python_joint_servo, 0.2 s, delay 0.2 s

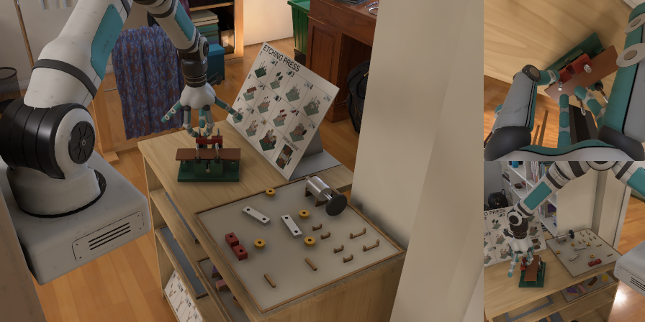R joints -34 51 84 -2 42 166, 582 341 125, 5 0 -100, -65 -76 -3, 36, tips 0 -26 146, 112 -36 129, 16 21 146, -16 21 147, -112 -36 130. Torso joints 742. Base. Camera -127 -704 842, 53 64 -55, 77 -64 -1
arm.servo_j([-0.588, 0.895, 1.473, -0.040, 0.731, 2.891])
arm.gripper.move(0.036)
arm.move_thumb(0.000, -0.026, 0.146)
arm.move_index(0.112, -0.036, 0.129)
arm.move_middle(0.016, 0.021, 0.146)
arm.move_ring(-0.016, 0.021, 0.147)
arm.move_little(-0.112, -0.036, 0.130)
torso.move(0.742)
base.move(0.000, 0.000, 0.000)

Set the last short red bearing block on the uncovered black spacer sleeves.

arm.servo_j([-0.525, 0.739, 1.691, -0.031, 0.672, 2.599])
arm.gripper.move(0.037)
arm.move_index(0.113, -0.036, 0.129)
arm.move_middle(0.015, 0.021, 0.146)
arm.move_ring(-0.016, 0.021, 0.146)
